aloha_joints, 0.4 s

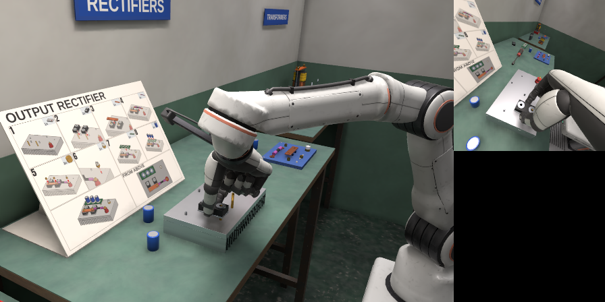R joints -53 21 74 -88 137 89, 499 323 82, 27 -3 -96, 5 -100 4, 12, tips 23 43 177, 24 87 178, 9 64 89, -15 61 80, -31 60 72. Torso joints 256. Base. Camera 155 950 476, 43 -83 -36, -88 -48 6
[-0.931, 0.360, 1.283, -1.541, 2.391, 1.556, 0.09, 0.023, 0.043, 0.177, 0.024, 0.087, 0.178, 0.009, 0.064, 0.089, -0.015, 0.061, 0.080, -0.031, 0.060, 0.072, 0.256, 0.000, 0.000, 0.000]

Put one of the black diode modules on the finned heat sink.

[-0.930, 0.358, 1.293, -1.529, 2.376, 1.572, 0.00, 0.027, 0.071, 0.168, 0.027, 0.061, 0.168, 0.009, 0.064, 0.089, -0.014, 0.060, 0.079, -0.031, 0.060, 0.072, 0.256, 0.000, 0.000, 0.000]
